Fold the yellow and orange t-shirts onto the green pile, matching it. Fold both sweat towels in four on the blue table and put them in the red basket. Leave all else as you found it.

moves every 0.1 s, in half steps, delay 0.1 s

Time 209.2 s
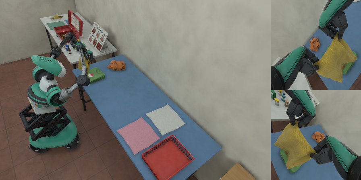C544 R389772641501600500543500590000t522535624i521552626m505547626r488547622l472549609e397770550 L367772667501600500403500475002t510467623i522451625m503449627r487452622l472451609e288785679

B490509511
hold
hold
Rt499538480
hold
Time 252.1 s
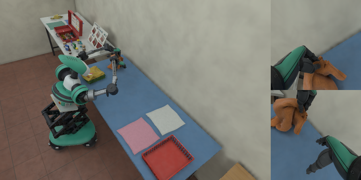C544 R477799637500600500567500574096t515488623i521605624m504606625r487607622l472603603e466786541 L471792688521597516423526442003t515465625i522447626m503448627r487452622l472451609e368792680

hold
hold
hold
hold
hold
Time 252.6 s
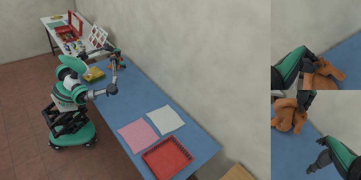C544 R477799637500600500567500574096t515488623i521605624m504606625r487607622l472603603e466786541 L471792688521597516423526442003t515465625i522447626m503448627r487452622l472451609e368792680

hold
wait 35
R501498482502498499500 L498482493503502497500
R501498465503496497500 L497466489504504493500
R502498453505494497500 L494454484507504489500
R501498451505494497500 L494454482507504489500
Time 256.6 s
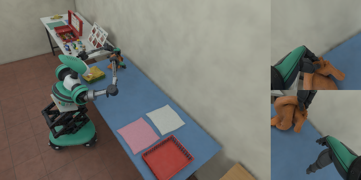C544 R478799633502600501565498576096t515488623i521605624m504606625r487607622l472603603e466788535 L471787687524596517423529444003t515465625i522447626m503448627r487452622l472451609e368791680

R502498447505494497500 L494452482507504489500
R504500445505492497500 L494448482507506489500
R505500441505492497500 L493444480507506489500
R504500439505492497500 L494442478507506487500
R502498436505492495500e487516430 L494442478507506487500
